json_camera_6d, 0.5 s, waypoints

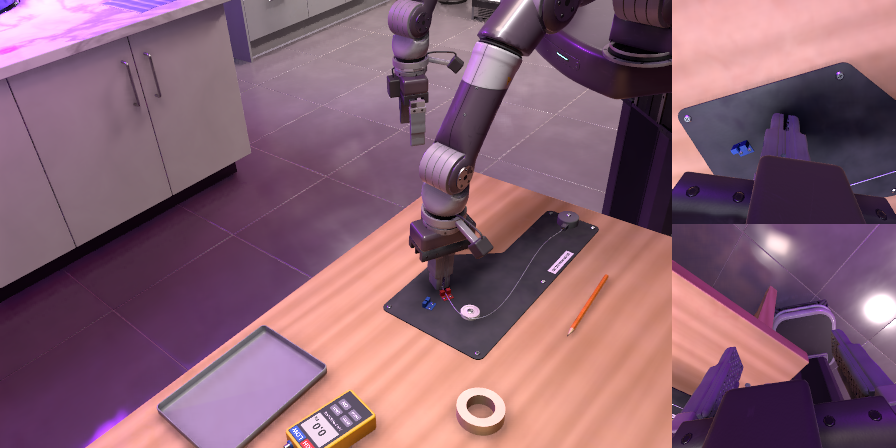R 157 -198 1270, 9 81 57, -11 -57 82, 94. L 175 93 1043, 6 78 62, 93 -26 24, 3. Camera 707, -9 -81 -57
{"right": {"position": [0.157, -0.198, 1.270], "rotation": [-0.990, 0.137, -0.040, -0.111, -0.565, 0.817], "gripper": 0.094}, "left": {"position": [0.175, 0.093, 1.043], "rotation": [-0.351, -0.565, 0.746, 0.935, -0.260, 0.243], "gripper": 0.003}}

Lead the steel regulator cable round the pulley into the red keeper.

{"right": {"position": [0.157, -0.198, 1.270], "rotation": [-0.990, 0.136, -0.041, -0.111, -0.565, 0.818], "gripper": 0.094}, "left": {"position": [0.176, 0.095, 1.039], "rotation": [-0.352, -0.564, 0.747, 0.934, -0.260, 0.244], "gripper": 0.000}}
